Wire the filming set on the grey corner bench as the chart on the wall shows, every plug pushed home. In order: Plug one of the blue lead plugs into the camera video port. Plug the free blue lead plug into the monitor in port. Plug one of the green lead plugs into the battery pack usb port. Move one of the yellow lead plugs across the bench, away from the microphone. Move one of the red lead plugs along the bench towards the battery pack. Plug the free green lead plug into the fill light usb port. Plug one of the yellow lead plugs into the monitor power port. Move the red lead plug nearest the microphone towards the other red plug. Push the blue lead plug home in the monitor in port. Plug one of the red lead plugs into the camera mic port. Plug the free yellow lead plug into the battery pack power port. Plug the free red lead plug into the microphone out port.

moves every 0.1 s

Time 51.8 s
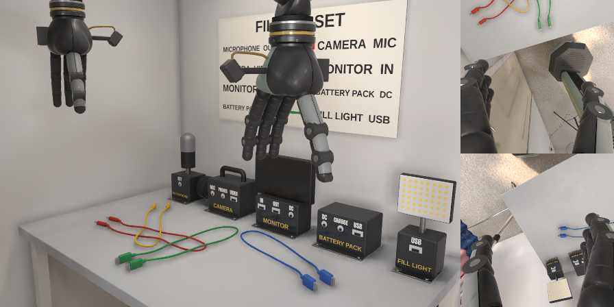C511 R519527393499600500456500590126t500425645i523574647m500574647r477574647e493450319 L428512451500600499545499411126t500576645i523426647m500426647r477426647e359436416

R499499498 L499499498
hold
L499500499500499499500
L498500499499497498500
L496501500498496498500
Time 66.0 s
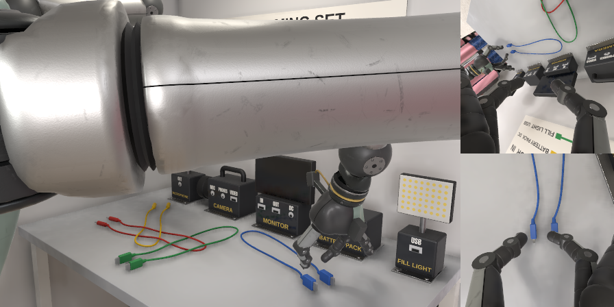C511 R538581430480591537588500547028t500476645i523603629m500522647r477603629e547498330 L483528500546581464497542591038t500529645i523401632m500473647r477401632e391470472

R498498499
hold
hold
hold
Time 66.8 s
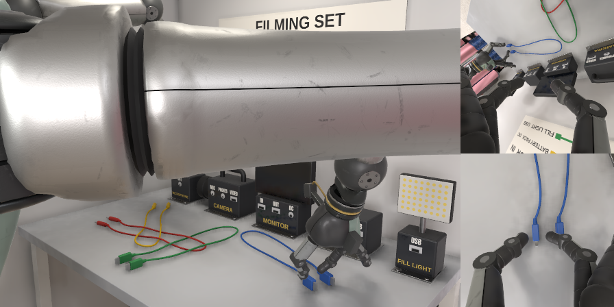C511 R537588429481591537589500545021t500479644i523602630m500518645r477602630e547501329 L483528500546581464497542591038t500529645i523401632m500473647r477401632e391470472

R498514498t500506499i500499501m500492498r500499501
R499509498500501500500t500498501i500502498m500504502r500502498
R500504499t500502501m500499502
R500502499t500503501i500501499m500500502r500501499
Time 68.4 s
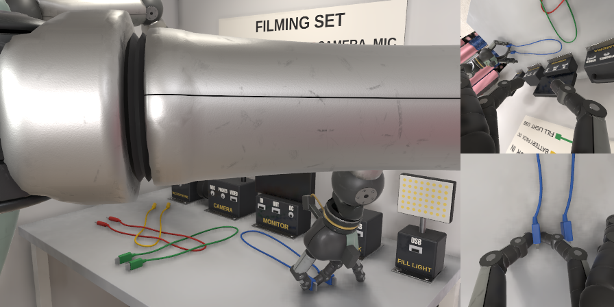C511 R536592429481591538590500544004t500487644i523594636m500509646r477594636e547504329 L482528500546581464497542591038t500529645i523401632m500473647r477401632e391470472

R500495499i500493504r500493504e501495503
R499489500501499499500t500522489i500493504m500465478r500493504e500494501
R496481504503498499500t500516493i500493504m500473485r500493504e501494499
R493476509507495498500t500510496i500493504m500481491r500493504e501493497
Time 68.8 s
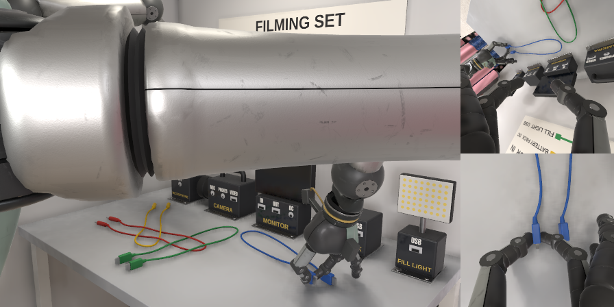C511 R536588430481590539589498546004t500487644i523585642m500509646r477585642e547501329 L483528500546581464497542591038t500529645i523401632m500473647r477401632e391470472

R487475519513490496500t500511496i500494503r500494503
R482477528519486495500t500513495m500479490
R478479535523483494500
R477477538525482493500t500516493i500498501m500476487r500498501
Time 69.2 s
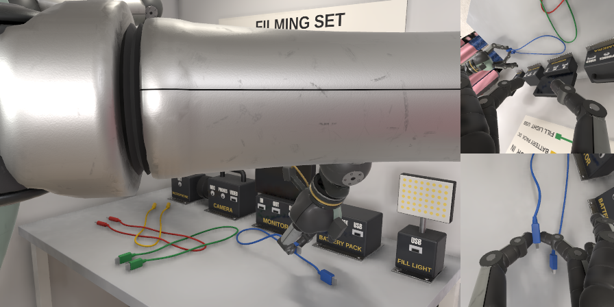C511 R530579439479581554580483557005t500487645i523579645m500509647r477579645e547502327 L482528500546581464497542591038t500529645i523401632m500473647r477401632e391470473

R477477538526482492500t500518491m500472483e500511506
R477478538526482493500t500520490i500499500m500468481r500499500e498512510 L500500498
R477478538526482493500t500523488m500465477e497515516 L504504494
R477478539526482493500t500525486m500462474e495517522 L510511489
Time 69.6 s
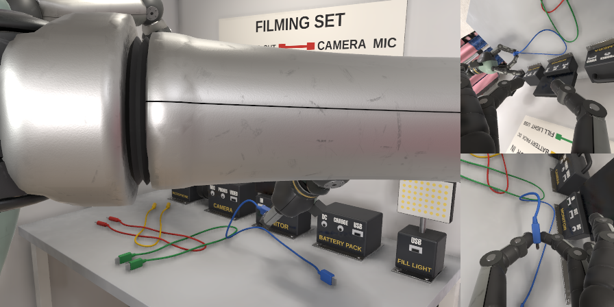C511 R519568460467556576556447563004t500487644i523577645m500509646r477577645e547507330 L484529499546581464497542591038t500529645i523401632m500473647r477401632e391471473

R478479539526482493500e492518526 L520524481
R478478540526482493500e489518532 L528532476
R478479540526481493500t500524487e485518538 L528536475
R479480537525483493500e482519542 L523534479
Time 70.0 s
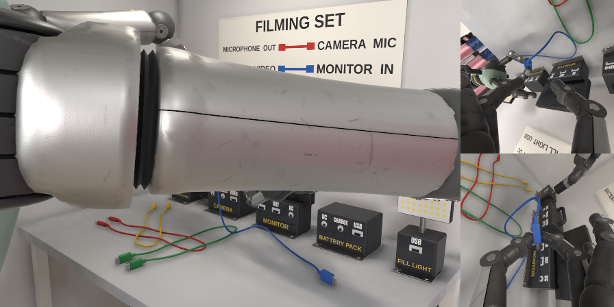C511 R510559477450531581533420550004t500488644i523578645m500509646r477578645e542514343 L494542491545582464497542591038t500529645i523401632m500473647r477401632e394479475

R487486522516490496500 L513519488500500499500
R494494506
R499498498501500500500t500522488i500499500m500465477r500499500
Rt500516492i500498501m500473484r500498501
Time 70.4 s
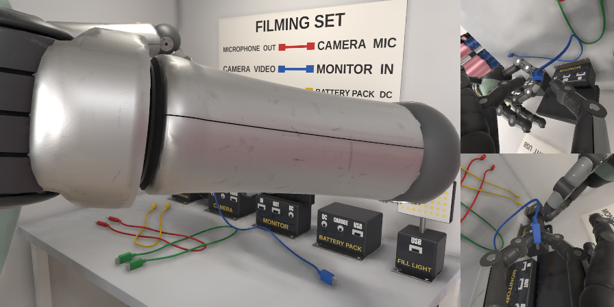C511 R506555484443521580525412541004t500488644i523577645m500509646r477577645e539517349 L497547488546581464497542591038t500529645i523401632m500473647r477401632e396482475

Rt500510496i500497501m500481491r500497501
Ri500499501r500499501
R500500500
R500500499i500501500r500501500 L499500499
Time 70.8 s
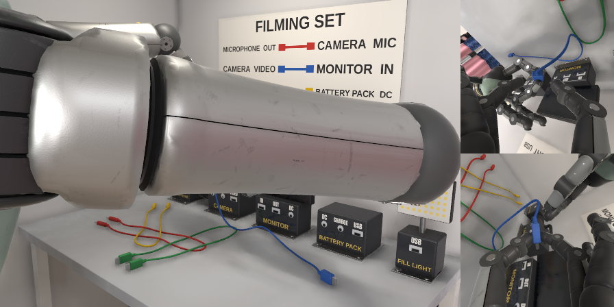C511 R506555484443521580525412541005t500487644i523576646m500509647r477576646e539517350 L497547488546581464497542591038t500529645i523401632m500473647r477401632e396482475

hold
hold
hold
L505507496498500498500t500498500m500502500
L509514493497501496500t500497500m500505499
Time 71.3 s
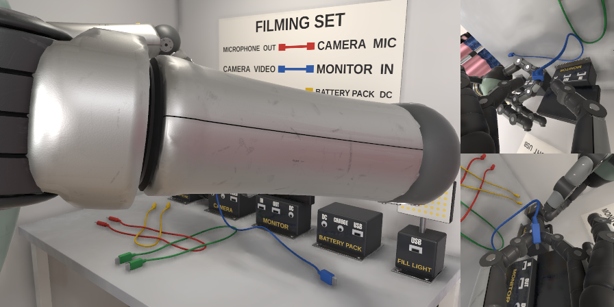C511 R506555483443521580525412541005t500487644i523576646m500509647r477576646e539517350 L498548488547580463498543590038t500529645i523401632m500473647r477401632e396483476

L509515492498501496500t500488497i500499499m500518495r500499499
L507510493t500498500i500497497m500502500r500497497
L503505495t500493498i500497498m500508498r500498498
Lt500503501i500496496m500493502r500496496
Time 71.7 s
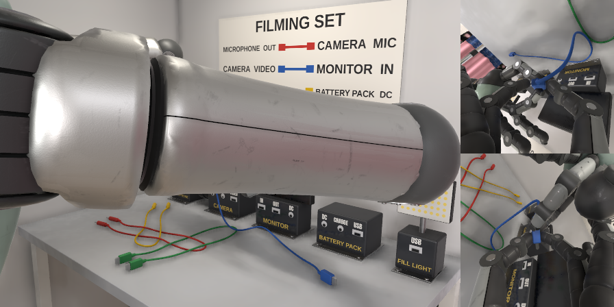C511 R506556484443521580525413541005t500487644i523576646m500509647r477576646e539517350 L501554485549578461500545589023t500523644i523401633m500482645r477402633e396488476

hold
Lt500501501m500498502
Lt500497501m500503501
hold
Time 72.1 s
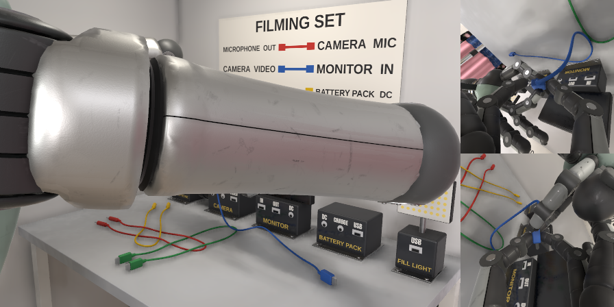C511 R506555484443521580525413541005t500487644i523576646m500509647r477576646e539517350 L501554485549578461500545589026t500523645i523398629m500480647r477402633e396488476

R499499499 Lt500496500m500505500
Lt500495500m500505500
Lt500495500m500505500
Lt500501500m500505500
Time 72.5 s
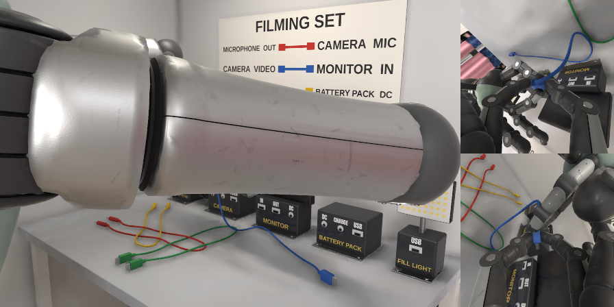C511 R506555484443521580525413541005t500487644i523576646m500509647r477576646e539517350 L501554485549578461500545589018t500520645i523398629m500484647r477402633e396488476

Lt500491497i500502502m500515494r500497497
Lt500481491i500504504m500528484r500499500
Lt500472486i500506505m500537476r500503502
Li500506505r500505504
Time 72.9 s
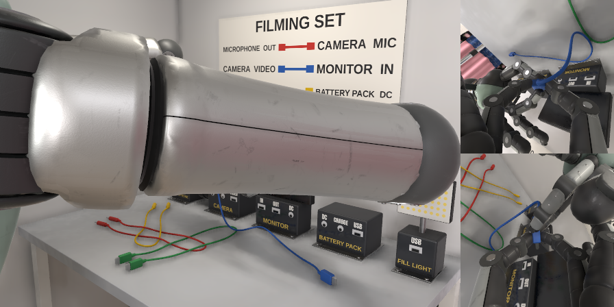C511 R506555484443521580525412541005t500487644i523576646m500509647r477576646e539517350 L501554485549578461500545589014t500519645i523400631m500487646r477402634e396488477

Li500506505r500506505
Lt500473487i500506505r500507505
Li500507505r500505503
hold
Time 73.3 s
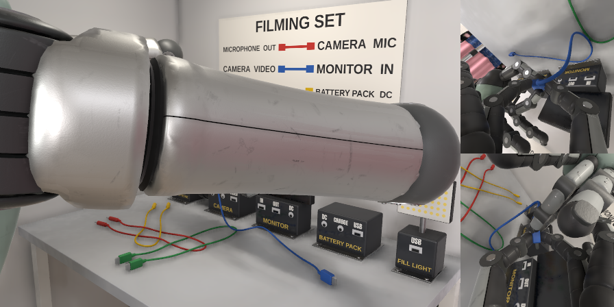C511 R506555484443521580525412541005t500487644i523576646m500509647r477576646e539517350 L501554485549578461500545589013t500518644i523408638m500487646r477411640e396488476

Lr500504502
Li500504503m500536478r500506503
Li500505503r500506504
Li500504502r500506503
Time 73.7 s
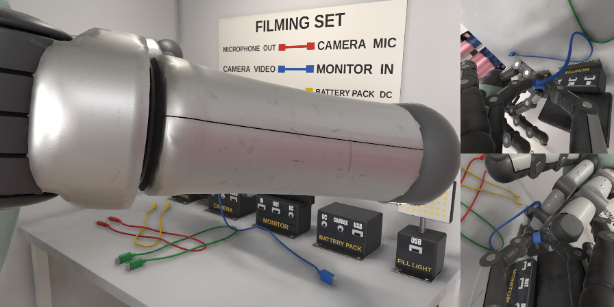C511 R506555484443521580525412541005t500487644i523576646m500509647r477576646e539517350 L501554485549578461500545589013t500518644i523414642m500487646r477416643e396488476

Li500500499
L499498498i500501500r500502501
Li500504502r500502501
Rt500513494i500501499m500479489r500501499 Li500506503r500502501
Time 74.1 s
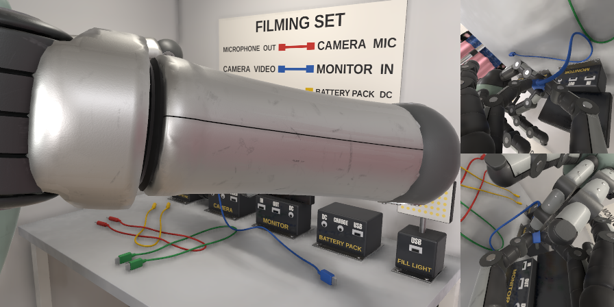C511 R506555484443521580525412541005t500487644i523576646m500510647r477576646e539517350 L501554485549578461500545589013t500518644i523417643m500487646r477420644e396488476

Rt500515493m500475486 L499498498
Rt500518491m500472483
Rt500509496m500485493 Li500503501r500501500
Rt500499500i500499501m500500501r500499501
Ri500499501m500501500r500499501
Rt500499500
Rt500499500m500500499
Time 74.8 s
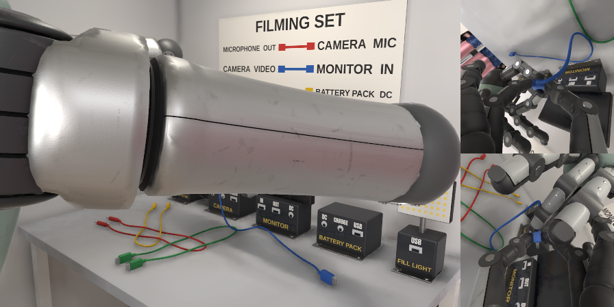C511 R507555484444521580525413541009t500485644i523576646m500512647r477576646e539517350 L501553485549578461500545589013t500518644i523423645m500487646r477422645e396488477

Rt500498500m500500499
Rt500494500i500502499m500504499r500502499
Rt500493500i500514493m500509499r500514493
Ri500516491r500516491
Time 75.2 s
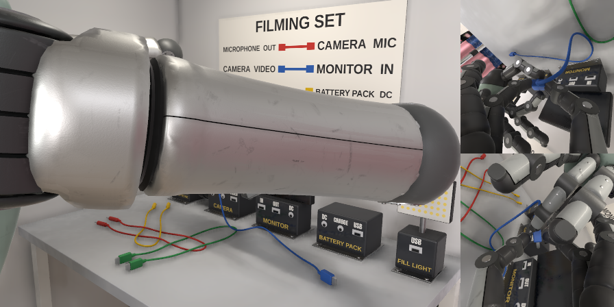C511 R506555484443521580525413541016t500481645i523580644m500515646r477580644e539517350 L501553485549578461500545589013t500518644i523423645m500487646r477422645e396488477

Rt500498500i500516491m500505500r500516491
Ri500513491m500501501r500513491
Ri500511492r500511492
R503497493i500507494r500507494
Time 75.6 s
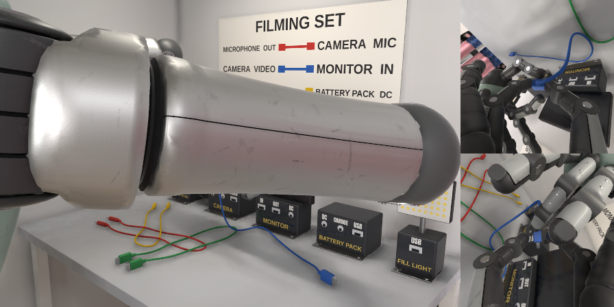C511 R506555483443521580525413541023t500479645i523600632m500520647r477600632e539517350 L501553485549578461500545589013t500518644i523423645m500487646r477422645e396488477

R510495484
R518493475497502500500i500503497r500503497 L496505501503496500500
R521492470492506501500 L490514507508489499500
R521491469486510502500t500498500i500503497m500502500r500503497e513478472 L483521513513483498500
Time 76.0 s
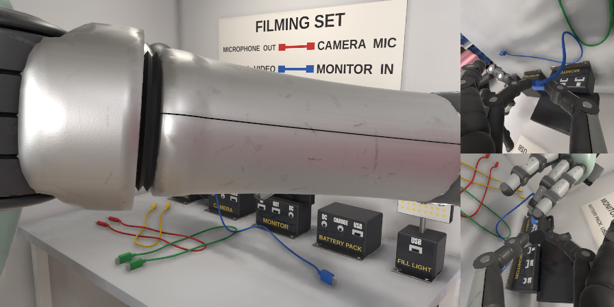C511 R515553473448527581529417547023t500479645i523600632m500520647r477600632e544514340 L499558488553580473490538592013t500518644i523423645m500487646r477422645e391490478

R521491471480514503500i500504497r500504497e510472474 L479526517516478498500
R521492472475517504500e507468480 L478528519517476498500
R523493472474518504500i500502498r500502498e503466486 L479529519518476497500
R524494471473519504500t500499500 L481531519517477497500
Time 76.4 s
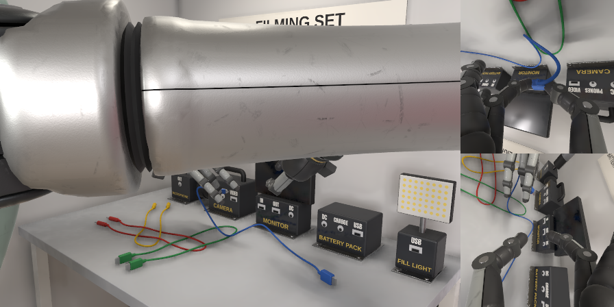C511 R525551460466554577548439563027t500477645i523603629m500522647r477603629e547500329 L490571497558581514458515590013t500518644i523423645m500487646r477422645e375496480

R523494472473518504500 L485529519515480498500
R523495473473518504500 L490525519513483498500
R524499474473519503500 L496523518510487499500
R523504474473518503500e490473522 L504520517506493500500
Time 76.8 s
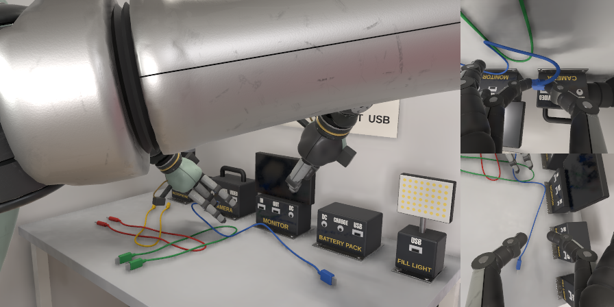C511 R534550450480577561567465565027t500476645i523603629m500522647r477603629e546488330 L486581505554575538440502580013t500518644i523423645m500487646r477422645e374503481

R523511474473518504500e488477528 L510518516503497500500e519508500
R524519474473519504500 L510512512
R524525474472519504500 L505504505
R518521479478514503500
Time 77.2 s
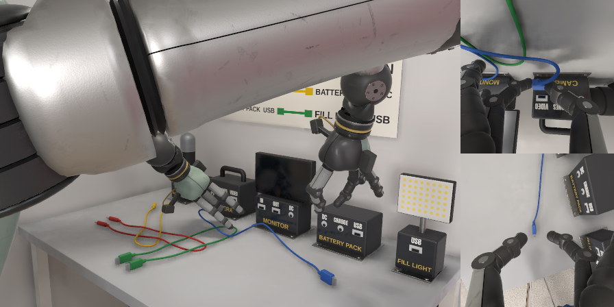C511 R546559437487595527587497550027t500476645i523603629m500522647r477603629e541481341 L490586511552575541438500579013t500518644i523423645m500487646r477422645e380505480

R507510490489507501500
R500502497
hold
hold
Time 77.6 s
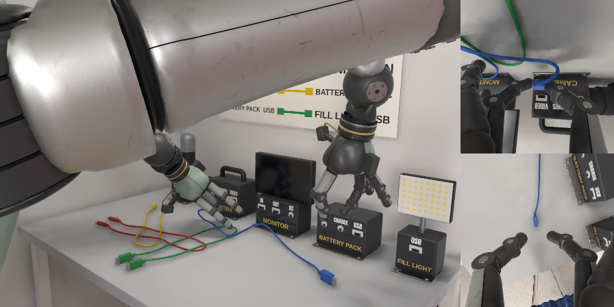C511 R547561435488597523588500547027t500476645i523603629m500522647r477603629e539481346 L490586511552574541438500579013t500518644i523423645m500487646r477422645e379505480

hold
hold
R498499499 L500500500
hold
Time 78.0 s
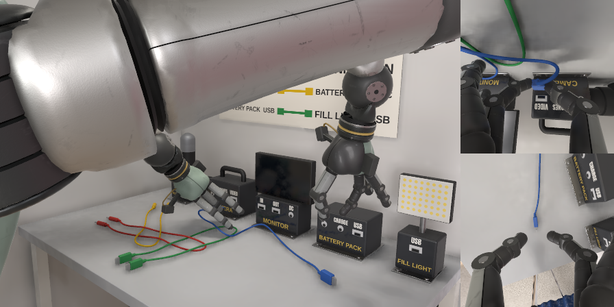C511 R547561435488597523588500547027t500476645i523603629m500522647r477603629e539481346 L490586511552574541438500579013t500518644i523423645m500487646r477422645e379505480

hold
hold
L503497504
L507494508500500501500
L509492509
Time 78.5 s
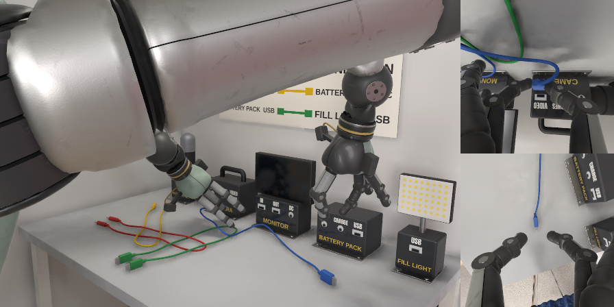C511 R547561435488597523588500547027t500476645i523603629m500522647r477603629e539481346 L491586513552575541438500579013t500518644i523423645m500487646r477422645e381505480

L508492508
L507494508
L506496507500500501500
hold
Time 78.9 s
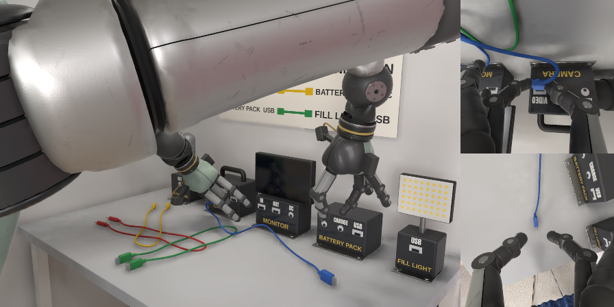C511 R547561435488597523588500547027t500476645i523603629m500522647r477603629e539481346 L494584516552575541438500579013t500518644i523423645m500487646r477422645e385504480

L501499500
hold
L499499499
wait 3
L499498499
hold
hold
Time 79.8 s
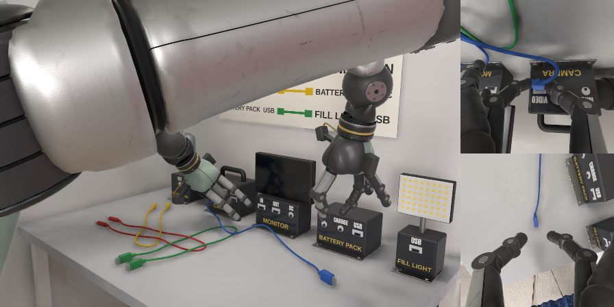C511 R547561435488597523588500547027t500476645i523603629m500522647r477603629e539481346 L495584517551576541438499579013t500518644i523423645m500487646r477422645e386504480

hold
L501499500
L503500502
L504500503
L504499503
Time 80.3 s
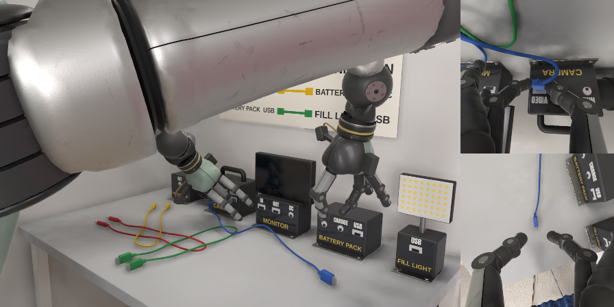C511 R547561435488597523588500547027t500476645i523603629m500522647r477603629e539481346 L496584518551576541438499579013t500518644i523423645m500487646r477422645e387504480

L504498503
L504498504
L505498506
L507498507501500499500
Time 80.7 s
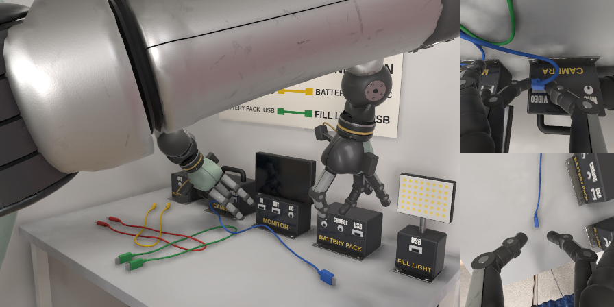C511 R546560435488597523588500547027t500476645i523603629m500522647r477603629e539481346 L497584519551576541438499579013t500518644i523423645m500487646r477422645e388504479

L508498508
L508498508
hold
L506497506
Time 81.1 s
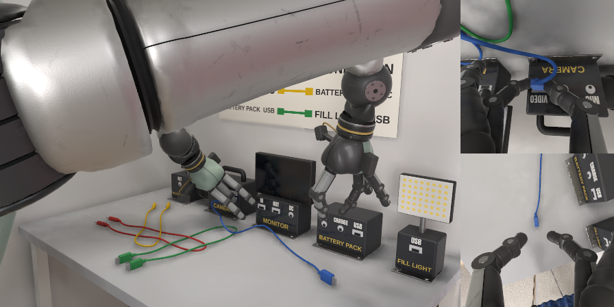C511 R546560435488597523588500547027t500476645i523603629m500522647r477603629e539481346 L498584520551576541438499579013t500517644i523423645m500486646r477422645e390505479

hold
hold
L503498503
L501498500
L499498498
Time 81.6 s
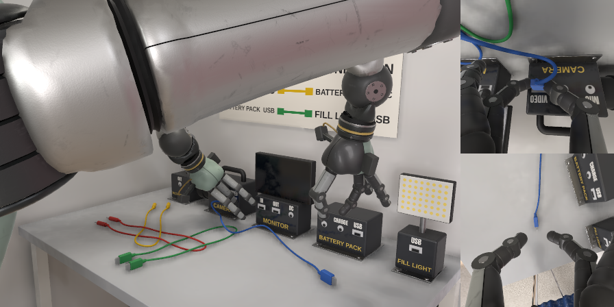C511 R546561435488597523588500547027t500476645i523603629m500522647r477603629e539481346 L498584520551576541438499579013t500517644i523423645m500486646r477422645e389505479

L497498496e498497501
hold
L498499496
hold
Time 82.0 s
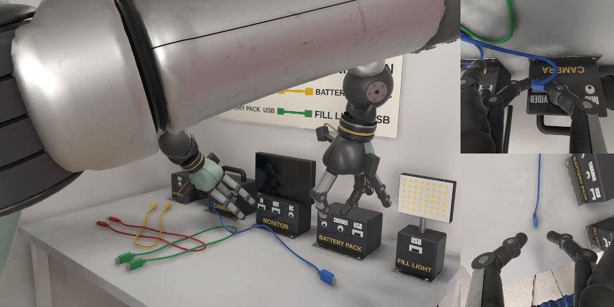C511 R547561435488597523588500547027t500476645i523603629m500522647r477603629e539481346 L498584520551575541438499579013t500517644i523423645m500486646r477422645e388504480

hold
R498517497500498500500 L499499497t500480491m500530484
R498535496501496500500 L499499498t500493498m500511496
R499541496501496500500 Lt500501500m500500501
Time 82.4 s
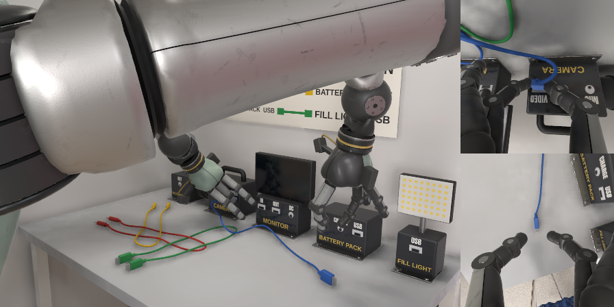C511 R546566435487597522587500549027t500476645i523603629m500522647r477603629e540485346 L498584520552575541438499579014t500518644i523423645m500486646r477422645e388504480

R499538497e501518506 L499498498m500499500
R499534498500499500500 Lt500500499
R499529499 L499497499t500500499m500500499
R500518499 L494490494t500502499m500498499
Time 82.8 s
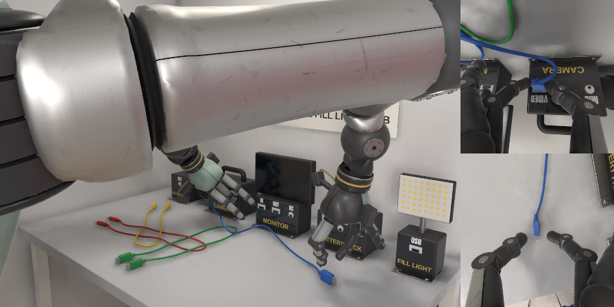C511 R546584434486597522586500552027t500476645i523603629m500522647r477603629e541492347 L497584519551575541438499579018t500520644i523423645m500484647r477422645e388504480

L489482487t500501500i500498499m500499499r500498499
R499499498 L484473482t500505500i500495498m500495499r500495498
R498499498 L482469480t500508501i500486492m500491500r500487493
L484465480498502500500i500483490r500484491
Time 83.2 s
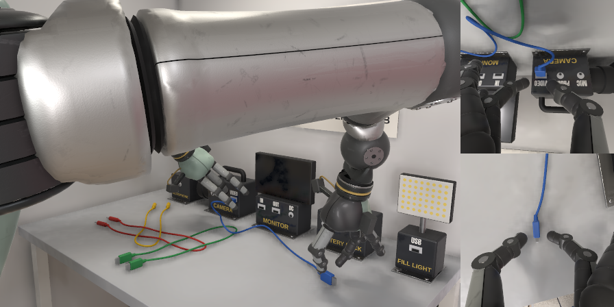C511 R546585434486597522586500552027t500476645i523603629m500522647r477603629e541493347 L491573513552575542438499579027t500524644i523417643m500480646r477417643e380499480

L486464479496505500500t500502501i500484490m500497501r500485491e485481500
L489466478492508501500t500503500i500488491m500497500r500489491
L493468477489512501500t500501500i500492494
L498470477485517500500i500495496r500494494
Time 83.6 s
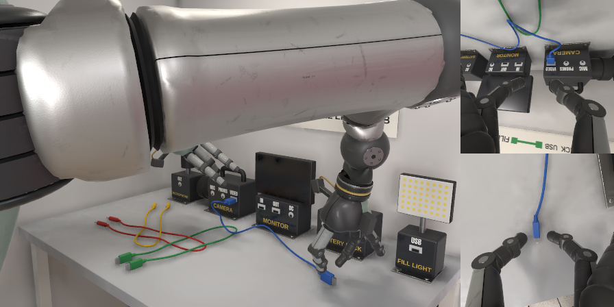C511 R546586434486597522586500552027t500476645i523603629m500522647r477603629e541493347 L487560505555578530446506584035t500528645i523402633m500475646r477403634e372492480

L502470476482520500500t500501500r500492493
L503471477481522500500
L505472476480523500500r500496496
L506472476479523500500
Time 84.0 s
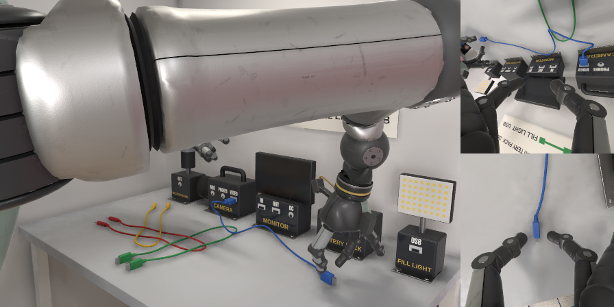C511 R546586434486597522586500552027t500476645i523603629m500522647r477603629e541493347 L488548494559581492473529592037t500529645i523398629m500473646r477397629e374489479

L506474477481522500500
L503483485488514500500
L501493493495505500500
hold
